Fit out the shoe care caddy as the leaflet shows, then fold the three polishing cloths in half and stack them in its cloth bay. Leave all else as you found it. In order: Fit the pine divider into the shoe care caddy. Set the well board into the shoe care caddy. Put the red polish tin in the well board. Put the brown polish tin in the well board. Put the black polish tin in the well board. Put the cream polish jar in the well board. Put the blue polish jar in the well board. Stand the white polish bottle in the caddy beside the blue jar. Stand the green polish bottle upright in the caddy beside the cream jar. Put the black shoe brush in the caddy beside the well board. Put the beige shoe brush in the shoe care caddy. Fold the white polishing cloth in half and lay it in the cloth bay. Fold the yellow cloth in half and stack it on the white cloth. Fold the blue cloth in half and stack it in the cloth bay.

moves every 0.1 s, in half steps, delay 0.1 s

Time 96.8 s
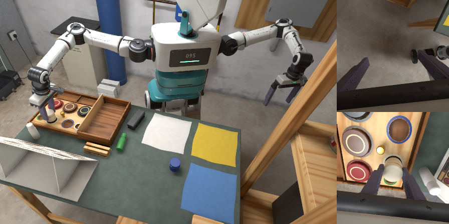C547 R365714432484599504477500403047e399635500 L660691452500600500402500478128e665623527

hold
hold
R498504499
R496512499
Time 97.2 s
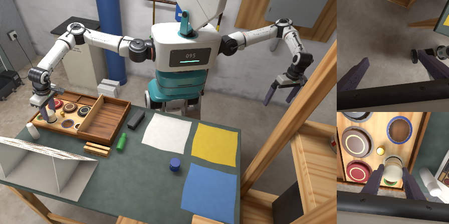C547 R365714432483599504477500403047e399635500 L660691452500600500402500478128e665623527

R498516499
R500516500
R500514500
R500510500
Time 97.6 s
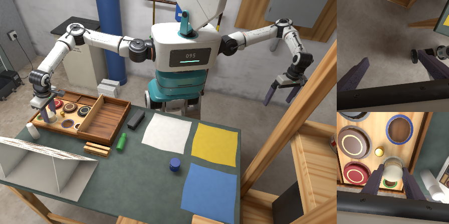C547 R365717432484599504477500403047e399636499 L660691452500600500402500478128e665623527

hold
R500500500
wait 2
R500500500500500500515
R500498500
hold
R500494500
R499472502
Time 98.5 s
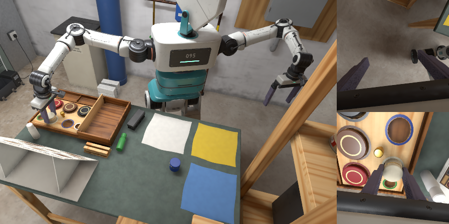C547 R365718432484599504477500403055e399636499 L660691452500600500402500478128e665623527

R499448502
R500438500e502496507
R501440498e502500507
R500448500e501496503
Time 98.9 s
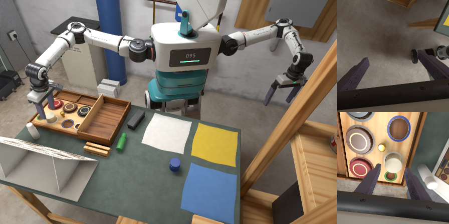C547 R365707432483599504477500403062e399635501 L660691452500600500402500478128e665623527

R500460500e501496503
R500478500
hold
hold
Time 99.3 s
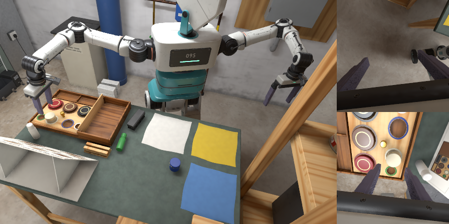C547 R365700432483599504477500403062e399634501 L660691452500600500402500478128e665623527

hold
hold
R509484499500500500508
R518464496
R530448494
